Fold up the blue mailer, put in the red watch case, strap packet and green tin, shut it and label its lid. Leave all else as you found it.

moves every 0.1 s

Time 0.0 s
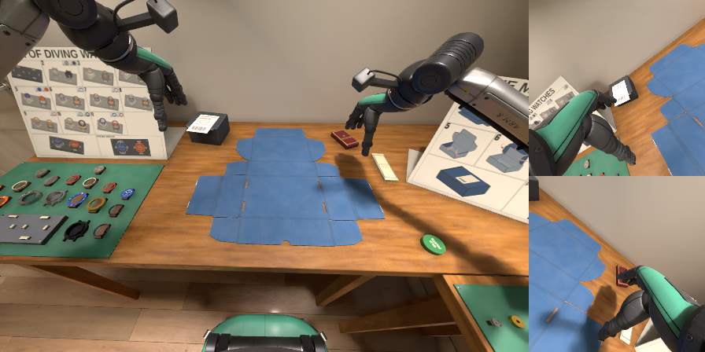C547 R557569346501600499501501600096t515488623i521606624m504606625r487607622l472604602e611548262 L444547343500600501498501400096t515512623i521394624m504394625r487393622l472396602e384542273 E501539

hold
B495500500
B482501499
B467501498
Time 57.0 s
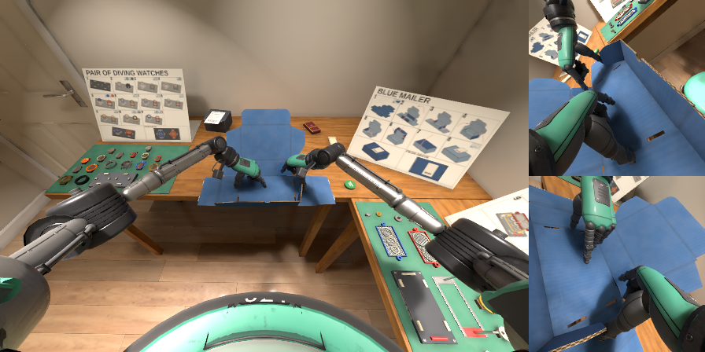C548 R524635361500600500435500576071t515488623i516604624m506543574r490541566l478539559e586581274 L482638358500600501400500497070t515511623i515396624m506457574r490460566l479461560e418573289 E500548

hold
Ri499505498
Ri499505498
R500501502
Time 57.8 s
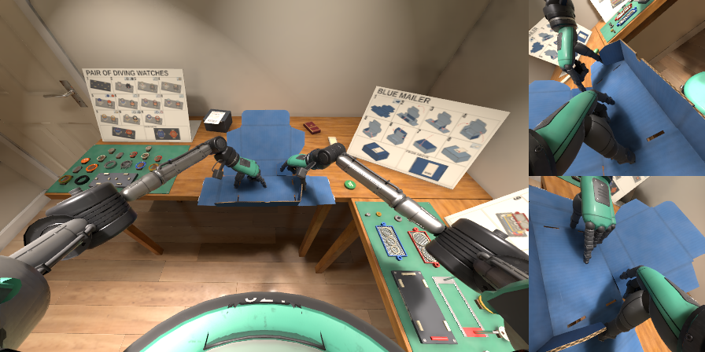C548 R524635361500600500435500576073t515488623i515609622m506543574r490541566l478539559e586581274 L482638358500600501400500497069t515510623i515396624m506457574r490460566l479461560e418573289 E500548

Ri500498501
R501499501t500507501i500490502
R505479496t500513501i500484502
R512457489t500514500i500483497
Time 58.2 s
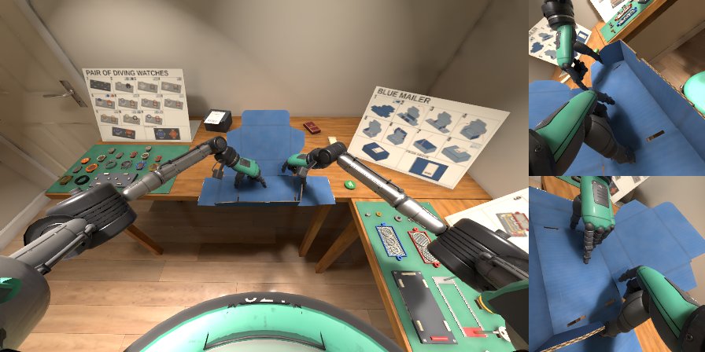C548 R524632360500600500435500576060t515495624i515598625m506543574r490541566l478539559e588580273 L482638358500600501400500497069t515510623i515396624m506457574r490460566l479461560e418573289 E500548

R523448481502502501500t500512495i500486490
R534456476504506502500t500512488i501486484
R540479475508514504500t500511484i501490487
R541501478513522507500t500504491i501497493
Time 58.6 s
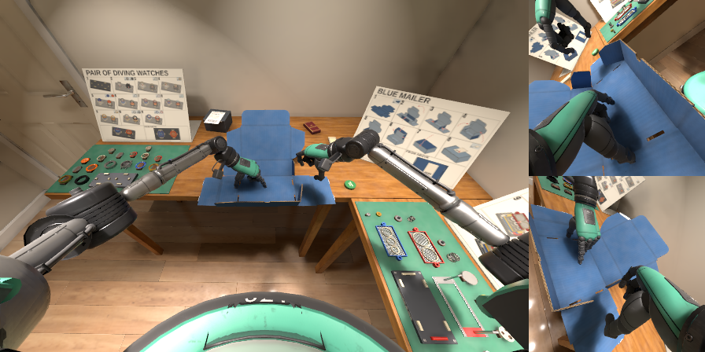C548 R536615352498600507442493581033t516513613i516577609m506543574r490541566l478539559e602574263 L482638358500600501400500497069t515510623i515395624m506457574r490460566l479461560e418573289 E500548

R539517478516526508500t500505494i500499499
R537520479518527508500t500503498i500498499
R533526481517525508500t500501498i500499500
R530532484516523507500t500501500i500498500
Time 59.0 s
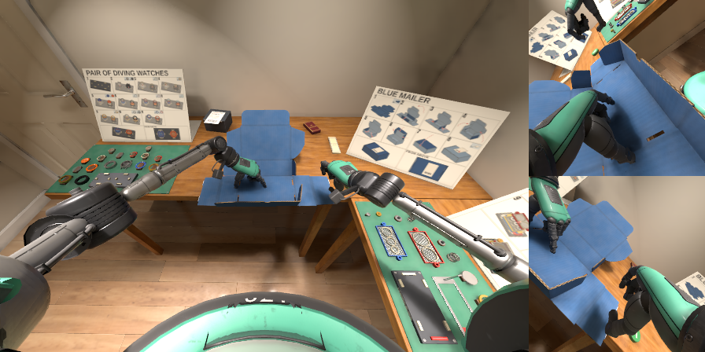C548 R549621345494596529472471591028t516517607i516576607m506543574r490541566l478539559e610575239 L482638358500600501400500497069t515510623i515396624m506457574r490460566l479461560e418573289 E500548

R522540489510516504500t501504499i501496499m500500498r500500498l501500498
R513545494505509501500t501501499i500501500m501500500r500499500l501500500
R505547500t500500499e476523488
R501546501m500500501r500500501l500500501e478519494
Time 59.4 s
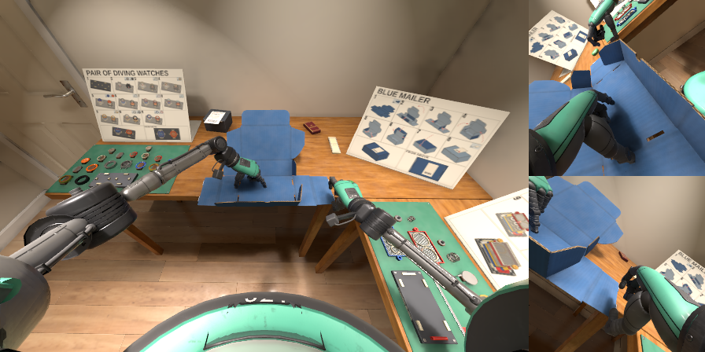C548 R556638341496591542491458590026t516518606i516576607m507543574r490540566l479539559e600587226 L482638358500600501400500497069t515510623i515395624m506457574r490460566l479461560e418573289 E500548

R500531501
hold
R500503501
hold
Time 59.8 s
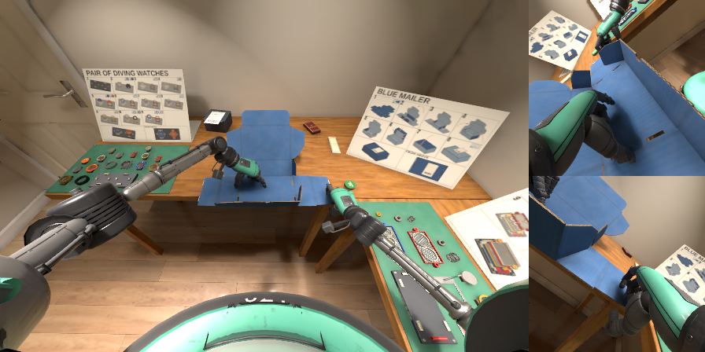C548 R556646341496591542491458590027t516518606i516576607m506543574r490540566l479539559e596590225 L482638358500600501400500497069t515510623i515395624m506457574r490460566l479461560e418573289 E500548

hold
R500500502
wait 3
Li504513504
hold
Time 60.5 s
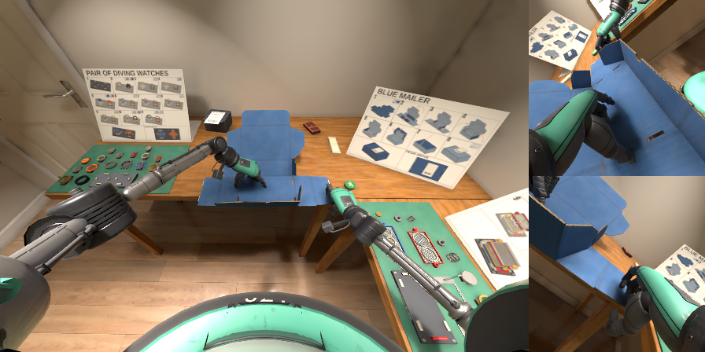C548 R556646341496591542491458590027t516518606i516576607m506543574r490540566l479539559e596590225 L482638358500600501400500497069t515510623i515396624m506457574r490460566l479461560e418573289 E500548

R500501506
R499500518 Lt501498500
R497494527500498501500
R495476523500493500500
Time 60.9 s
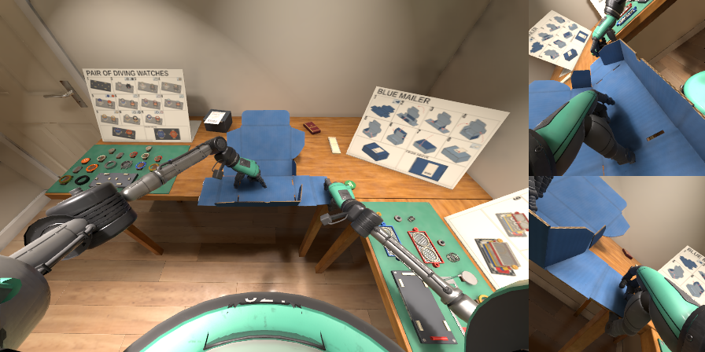C548 R556644348495591542489458590027t516518606i516576607m506543574r490540566l479539559e596591231 L482638358500600501400500497069t515510623i515396624m506457574r490460566l479461560e418573289 E500548

R492460512500487500500 Lt501497501
R487456504499482500500
R483462502498480500500
R480470503496480498500
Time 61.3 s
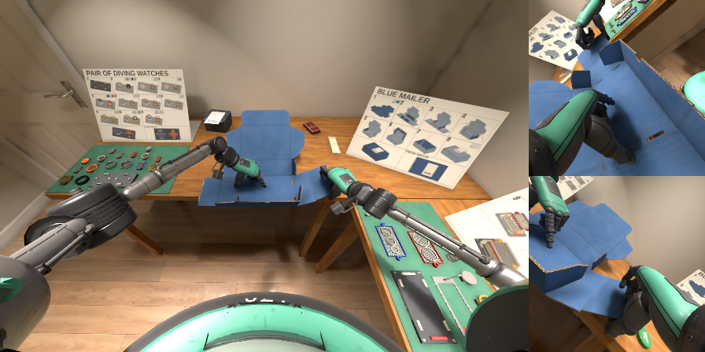C548 R550629349486591539468459585028t517517607i516576607m506543574r490540566l479539559e609576241 L482638358500600501400500497069t515511623i515396624m506457574r490460566l479461560e418573289 E500548

R478475503494480498500 Lt500496501
R478478504493480497500 Lt500497501
R478480504494480497500
R476484503494480496500 Lt500497500
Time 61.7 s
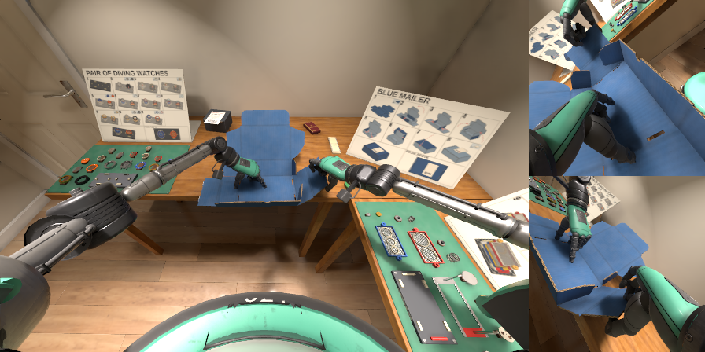C548 R541621349482595527445468577028t516517607i516576607m506543574r490540566l479539559e614561254 L482638358500600501400500497069t516511623i515396624m506457574r490460566l479461560e418573289 E500548

R474486502494480496500
R471487503494480495500
R468488503494480495500 Lt500496501
R464491502494480494500
